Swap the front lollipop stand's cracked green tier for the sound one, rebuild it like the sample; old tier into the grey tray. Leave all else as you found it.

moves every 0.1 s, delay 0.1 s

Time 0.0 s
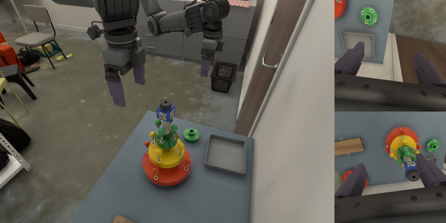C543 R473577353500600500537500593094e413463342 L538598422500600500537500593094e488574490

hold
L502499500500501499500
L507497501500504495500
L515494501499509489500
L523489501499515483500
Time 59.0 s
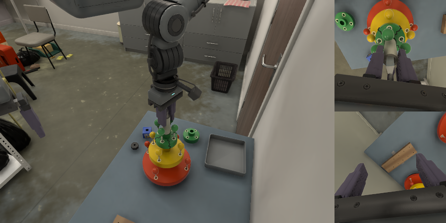C543 R421577310500600500579500561094e364463331 L496608358500600500432500426025e543504403

L500493500
L500481500500500500493
L500470500
L500462500500500500504
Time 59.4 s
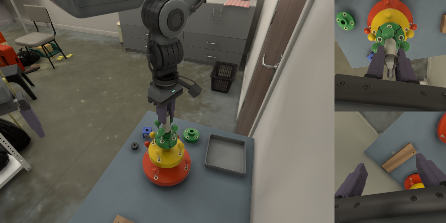C543 R421577310500600500579500561094e364463331 L496604358500600500432500426024e544502403

L500458500e500471505
L500457499e495462505
L500458500e497463508
L500459501
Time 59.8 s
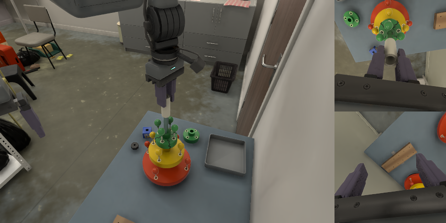C543 R421577310500600500579500561094e364463331 L496586358500600500432500426024e544489406

L500467504500501500500
L499481509501503500500
L499498516501505500500e509503506
L500515524500507500500
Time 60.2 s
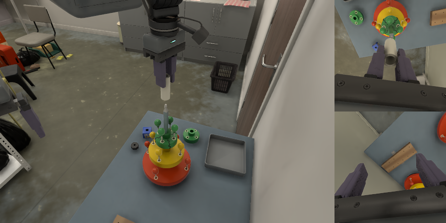C543 R421577310500600500579500561094e364463331 L496572361500600500430500428024e546480411

L499528530500510500500
L499536533500512500500
L499541532500513500500
L499544529500513500500
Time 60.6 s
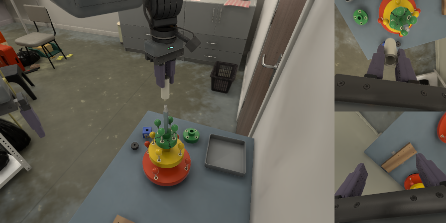C543 R421577310500600500579500561094e364463331 L496583372500600500421500438024e550486412

L500546526500513500500
L500546523500513500500e502526497
L500547522500512500500e501527497
L499548522500512500500e500530497
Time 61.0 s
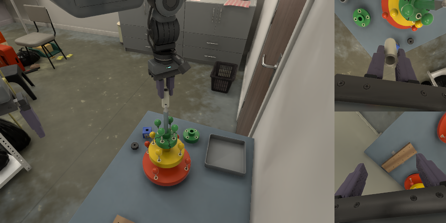C543 R421577310500600500579500561094e364463331 L496603384500600500410500456024e553498412

L499547521500513500500
L500547521500513500500
L500548522499512500500
L499548522499512500500e505545512
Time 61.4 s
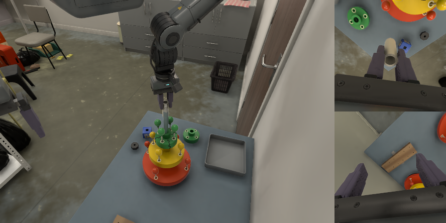C543 R421577310500600500579500561094e364463331 L495625393500600501404501474024e552512411

L499546520500512501500e508554523
L500545518500510500500e505552525
L500543513500508500500e501545523
L500540507500505500500e497535517
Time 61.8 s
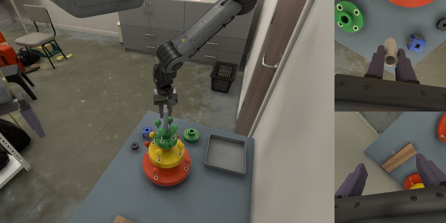C543 R421577310500600500579500561094e364463331 L495646402500600500400500491024e554534418

L500532503e495525511
L500523501e496520511
L500516500e498516511
L501512500
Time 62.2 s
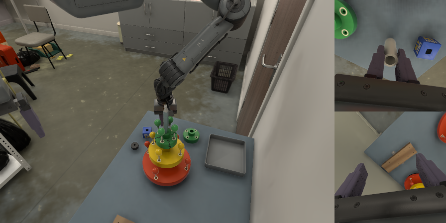C543 R421577310500600500579500561094e364463331 L495660404500600500400500495024e552546425

L501507499
hold
hold
hold
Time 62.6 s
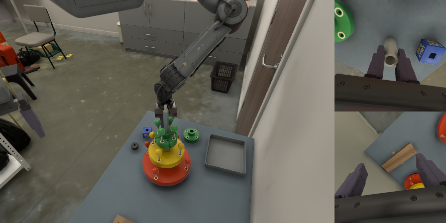C543 R421577310500600500579500561094e364463331 L495664404500600500400500495024e552549426

L499500500500500500514
hold
L500500500
hold
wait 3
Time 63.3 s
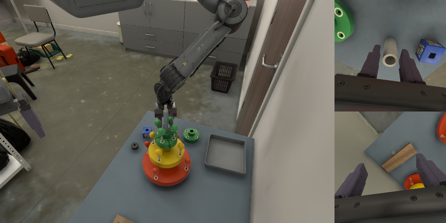C543 R421577310500600500579500561094e364463331 L495664404500600500400500495038e552549426

hold
L500494500
L500483500
L500470498500501500500
L501460495500503500500
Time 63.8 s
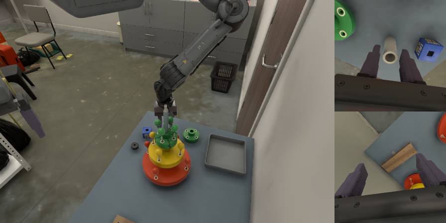C543 R421577310500600500579500561094e364463331 L495659404500600500400500495038e554545426

L502455488500506500500
L502455480500509500500
L502457476500511500500
L503457475501512500500
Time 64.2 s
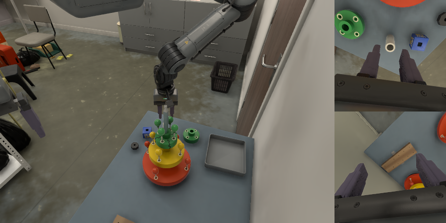C543 R421577310500600500579500561094e364463331 L496641399500600499400500504038e557536423

L504457475501512500500e499465485
L504458473500512500500
L503460471500512500500
L503463468500512500500
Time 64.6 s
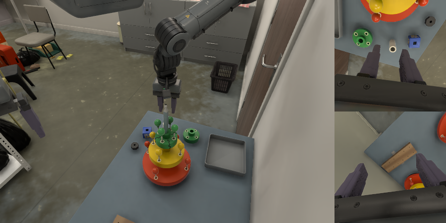C543 R421577310500600500579500561094e364463331 L497622388500600500402500522038e557521417

L505469464500512500500
L505478463500512500500
L504487468500510500500
L503494477500506500500
